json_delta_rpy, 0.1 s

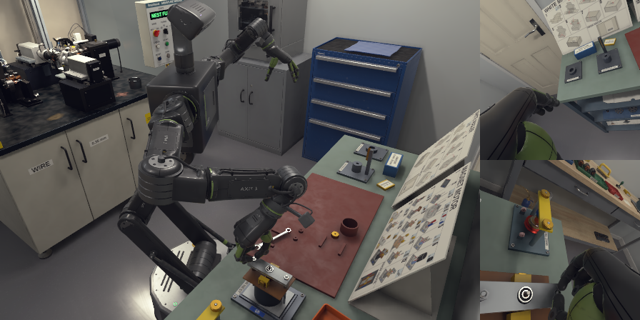R 311 -505 114, 0 0 -100, -83 -55 0, 0, tips 18 35 106, 19 55 108, 7 45 63, -10 43 56, -22 42 51. L 333 302 306, 0 0 -100, -100 0 0, 96, tips 15 12 123, 21 -106 124, 4 -106 125, -13 -107 122, -28 -104 102. Base. Camera 376 -1083 775, -13 84 -53, 99 15 -1

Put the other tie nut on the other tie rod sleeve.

{"right": {"position": {"x": 0.1, "y": -0.1, "z": 0.3}, "rotation": {"roll": -0.1, "pitch": 0.0, "yaw": 0.9}, "grip": 0.02, "thumb": {"thumb_x": 0.0, "thumb_y": -2.5, "thumb_z": 0.5}, "index": {"index_x": 0.0, "index_y": 2.5, "index_z": 0.5}}}
